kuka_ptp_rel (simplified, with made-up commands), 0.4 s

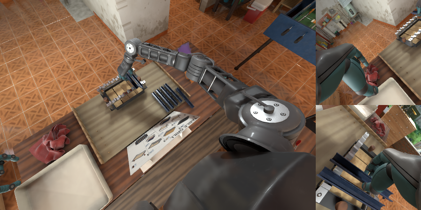R joints 54 37 -53 62 85 -69 -70, 646 -271 1018, 11 -13 -99, 21 97 -10, 18, tips 15 30 124, 24 63 126, 7 63 125, -10 43 56. L joints 33 52 -11 122 62 -93 15, 501 286 1255, 0 0 -100, -93 37 0, 40, tips 15 -9 124, 15 -84 125, 7 -43 74, -10 -40 66. Torso joints 601. Base. Head -50 68. Camera 196 -44 1660, 24 -29 -93, -77 -64 0

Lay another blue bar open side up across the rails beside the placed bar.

R: PTP_REL {A1 -0.17, A2 -0.10, A3 0.16, A4 -0.31, A5 0.17, A6 0.12, A7 -0.14}
R: GRIP(2.9)
